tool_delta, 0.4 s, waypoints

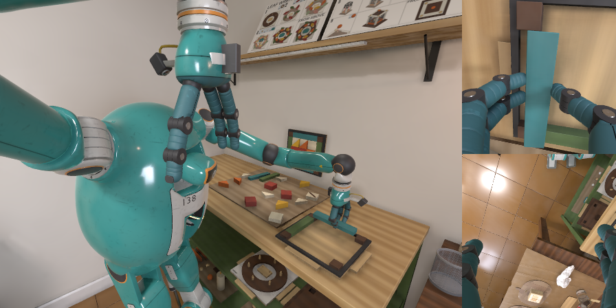R -33 83 292, 0 100 0, 39 0 92, 126, tips 0 -75 146, 12 74 147, -12 74 147. L 397 473 707, 11 99 9, -75 14 -64, 25, tips 0 21 145, 12 -21 147, -12 -22 146. Base. Camera 534, 0 28 96, 100 0 0

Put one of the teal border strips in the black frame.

R500500500 L498487508501495501485t500491497i500509498m500506498 B500500500
